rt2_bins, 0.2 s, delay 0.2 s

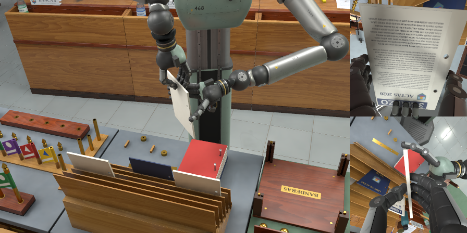R 467 -160 433, -6 15 -99, -41 90 16, 1, tips 0 -10 144, 23 9 146, 0 9 146, -23 9 147. L 461 -153 340, 37 -92 -11, 93 38 -2, 126, tips 0 84 140, 23 -83 141, 0 -82 141, -23 -82 141. Base. Camera 1560 -166 1165, -78 -1 -62, 4 100 -6

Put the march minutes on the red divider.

0 128 128 126 128 128 128 255 128 121 131 128 135 132 128 132 130 128 134 131 128 128 127 128 128 128 0 128 128 128 128 128 128 128 128 128 128 128 128 128 128 128
